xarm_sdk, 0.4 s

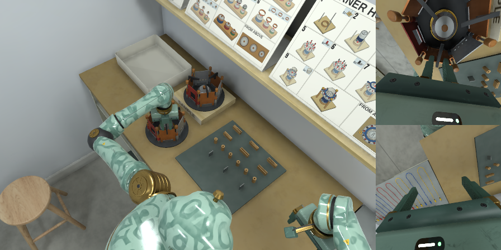R 402 -89 323, 0 0 -100, 0 100 0, 110. L 264 581 113, -1 -4 -100, 94 -33 0, 22. Base. Camera 21 -150 1169, 25 53 -81, 90 -45 -1
right.set_servo_cartesian([401.7, -88.8, 323.0, 180.0, -0.2, 180.0])
right.set_gripper_position(850)
left.set_servo_cartesian([263.6, 580.8, 112.7, 179.8, 2.4, 70.6])
left.set_gripper_position(170)
base.move(0.0, 0.0, 0.0)

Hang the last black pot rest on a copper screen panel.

right.set_servo_cartesian([401.7, -88.6, 323.0, 180.0, -0.2, 180.0])
left.set_servo_cartesian([263.2, 588.3, 138.7, 179.8, 1.9, 74.6])
left.set_gripper_position(139)
base.move(0.1, -0.1, 0.0)
